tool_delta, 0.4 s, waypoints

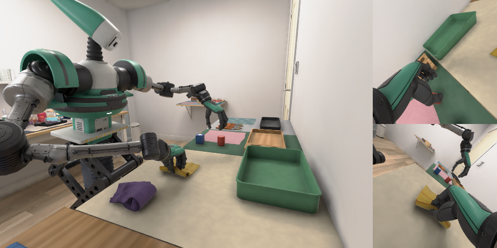R -63 326 670, 14 94 32, 35 -34 87, 0, tips 15 37 125, 23 51 126, 3 52 126, -13 47 122, -28 49 109. L 137 233 923, 2 100 -4, -78 4 62, 47, tips 15 -16 124, 21 -78 125, 4 -77 125, -13 -78 121, -28 -80 109. Base. Camera 352, -1 22 97, 100 4 0

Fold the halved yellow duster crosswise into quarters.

R500499501500500500532t501483499i498519500m502520499r500524500l500521500 L500500500500500500499t500500500i500500500m500500500r500500500l500500500 B500500500
